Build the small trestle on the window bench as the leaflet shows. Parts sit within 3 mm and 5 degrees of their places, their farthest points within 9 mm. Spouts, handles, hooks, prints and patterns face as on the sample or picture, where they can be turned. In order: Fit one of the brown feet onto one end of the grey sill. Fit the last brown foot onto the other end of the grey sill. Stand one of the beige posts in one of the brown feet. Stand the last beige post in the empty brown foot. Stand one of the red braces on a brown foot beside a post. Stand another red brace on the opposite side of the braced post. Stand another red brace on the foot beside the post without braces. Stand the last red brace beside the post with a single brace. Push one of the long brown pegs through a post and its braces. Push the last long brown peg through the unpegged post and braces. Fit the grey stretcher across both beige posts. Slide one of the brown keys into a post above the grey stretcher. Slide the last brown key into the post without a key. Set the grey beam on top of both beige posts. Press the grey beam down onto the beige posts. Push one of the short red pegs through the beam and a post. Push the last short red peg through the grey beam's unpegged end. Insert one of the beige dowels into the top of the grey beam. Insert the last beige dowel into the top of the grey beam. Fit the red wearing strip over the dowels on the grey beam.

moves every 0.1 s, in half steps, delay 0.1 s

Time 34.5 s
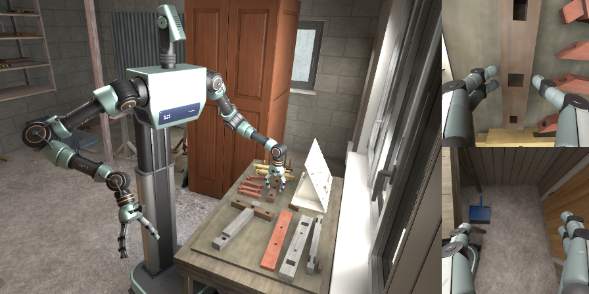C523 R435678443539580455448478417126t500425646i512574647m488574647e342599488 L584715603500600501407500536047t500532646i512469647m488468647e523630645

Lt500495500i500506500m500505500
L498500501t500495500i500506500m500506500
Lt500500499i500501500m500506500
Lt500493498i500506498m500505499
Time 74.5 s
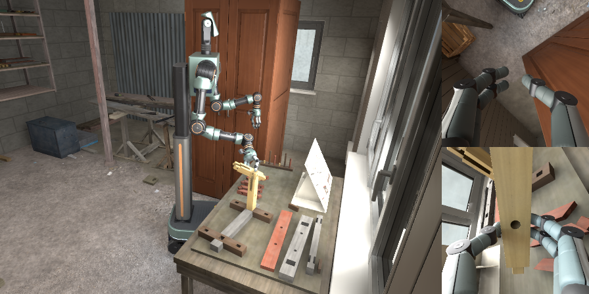C523 R549692602510541409435572525032t500476644i512525646m488525646e465645659 L575686784500600501455499590019t500518646i512482647m488483647e497646788

R457490450473478510500
R456492450473478512500
R456490450473476512500
R457490450473478512500
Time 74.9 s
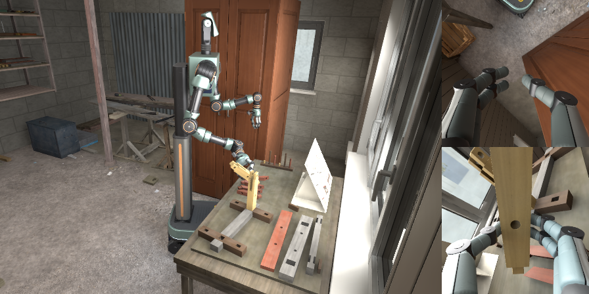C523 R540690591523524406426568499032t500476644i512525646m488525646e454640650 L575686784500600501455499590019t500518646i512482647m488483647e497646788

R456490448473478512500
R457490450475478511500
R457492450475478513500
R456490450473478512500
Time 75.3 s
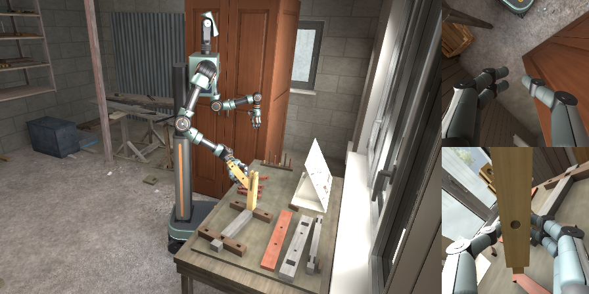C523 R532688580538509408423558474032t500476644i512525646m488525646e446633640 L575686784500600501455499590019t500518646i512482647m488483647e498646788

R456490448473476512500
R457490450475478511500
R461490453475480511500
R468490462480484508500
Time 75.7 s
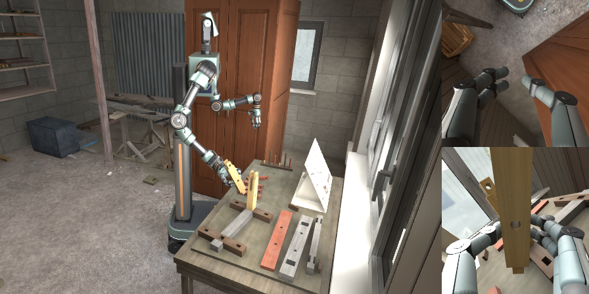C523 R523686569553496416425544450032t500476644i512525646m488525646e442627631 L575686783500600501455499590019t500518646i512482647m488483647e498646788

R478494476487490506500
R487494489493494502500
R494496498
hold
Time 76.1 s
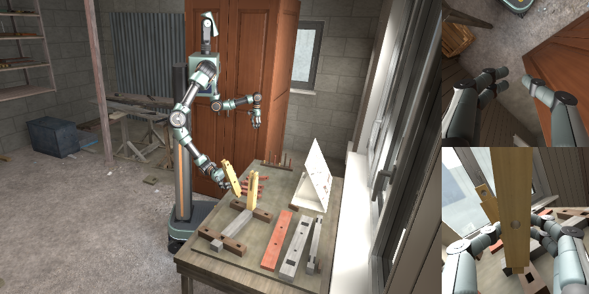C523 R520685564560491420428537441032t500476644i512525646m488525646e442625629 L575686783500600501455499590019t500518646i512482647m488483647e498646788

hold
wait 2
R499496504
hold
hold
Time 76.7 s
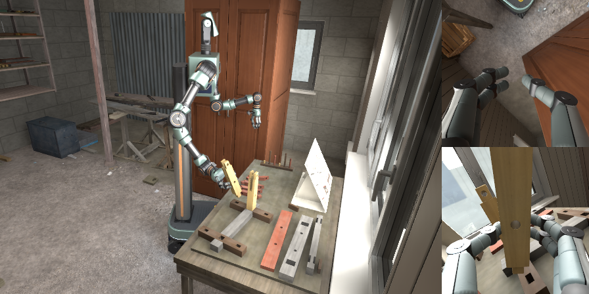C523 R520685564560491420428537442032t500476644i512525646m488525646e442625629 L575686783500600501455499590019t500518646i512482647m488483647e498646788

hold
B500498500
B500490500
B499478499
B499465498
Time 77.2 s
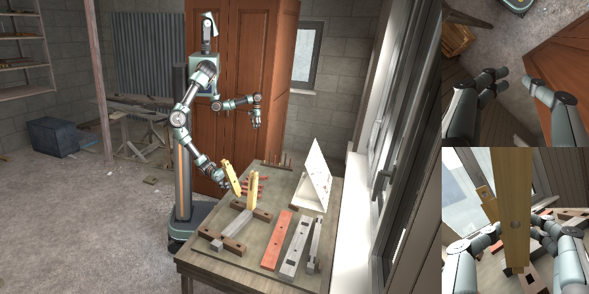C523 R520684563560490420428537442032t500476644i512525646m488525646e442625625 L575686782500600500455500590019t500518646i512482647m488483647e497646784

B499455497
R497504491 B498446497
B498440497
B498435496
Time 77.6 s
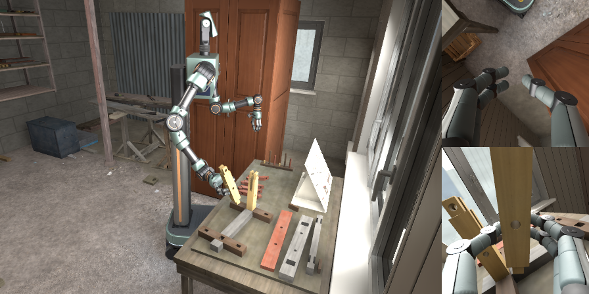C523 R516685541559491420427537442032t500476644i512525646m488525646e439625603 L573686760500600501456499590019t500518646i512482647m488483647e496646761

B498434496
B498435496
B498440497
B498444497
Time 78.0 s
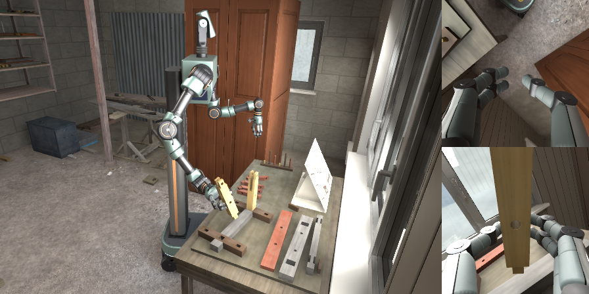C523 R511685512558491419426537443032t500476644i512525646m488525646e435625575 L571685730500600501457499590019t500518646i512482647m488483647e494646733

B499451497
Rt500528488i500474490 B499460497
B499469498
B499482499
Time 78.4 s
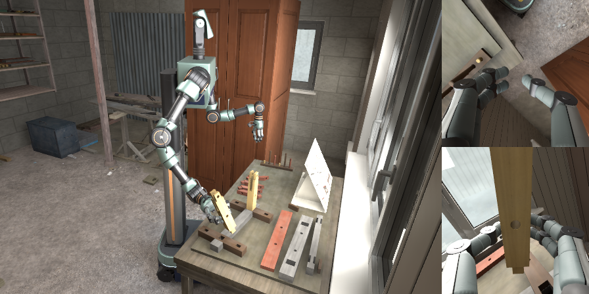C523 R508685491557491419426537444032t500476645i512525646m488525646e432625557 L569685709500600501458499591019t500518646i512482647m488483647e492646715

hold
hold
hold
hold
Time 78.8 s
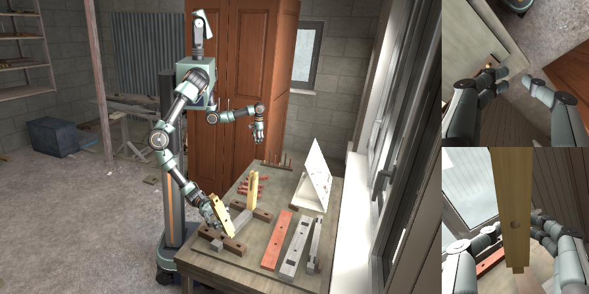C523 R507685489557491419426537444032t500476645i512525646m488525646e431625556 L569686707500600501458499591019t500518646i512482647m488483647e492646714

hold
hold
hold
hold
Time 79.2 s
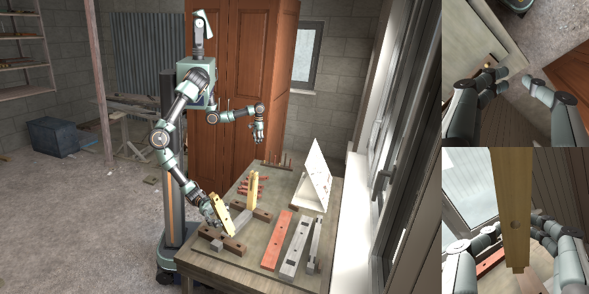C523 R507685489557491418426537444032t500476645i512525646m488525646e432625556 L569686706500600501458499591019t500518646i512482647m488483647e492646713

hold
hold
R496496505497496503500
R495498509495492509500
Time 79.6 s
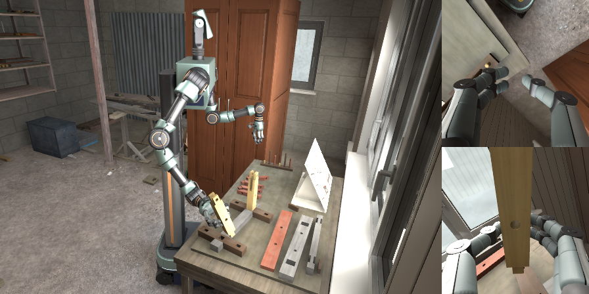C523 R507685489558491419426537443032t500476645i512525646m488525646e431625555 L569686706500600501458499591019t500518646i512482647m488483647e492646713

R492498512492486514500
R492494519489482517500
R490494520487480521500
R491494522486480521500
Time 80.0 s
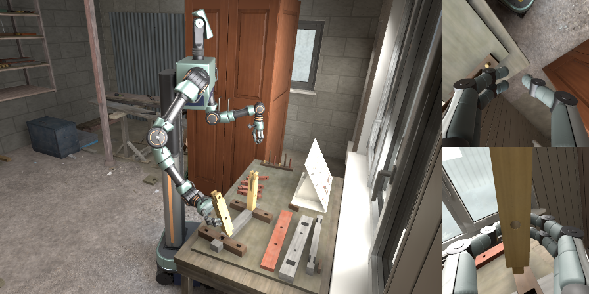C523 R506685492567493426429524433032t500476645i512525646m488525646e428621554 L569686706500600501458499591019t500518646i512482647m488483647e492646713

R492496521486480521500
R492496521487480521500
R493496517489482517500
R494498513490486514500
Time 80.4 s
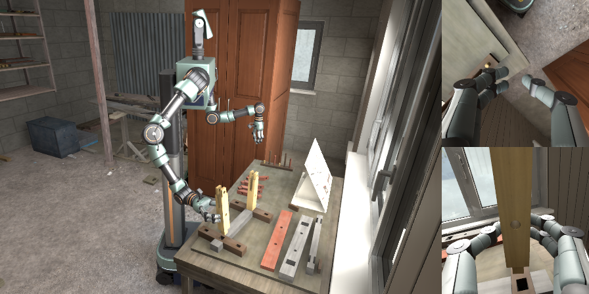C523 R505684497578498437438506422032t500476645i512525646m488525646e424616551 L569686706500600501458499591019t500518646i512482647m488483647e492646713

R495510509493492508500
R498520508498496506500
R499516504499498502500
hold
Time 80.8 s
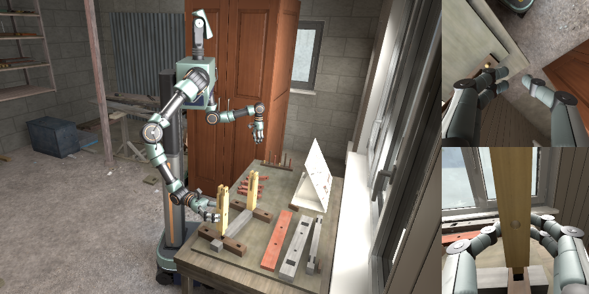C523 R505688498581501442442500419032t500476645i512525646m488525646e425618552 L569686706500600501458499591019t500518646i512482647m488483647e492646713

R499498502
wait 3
R498496501
R498496499
hold
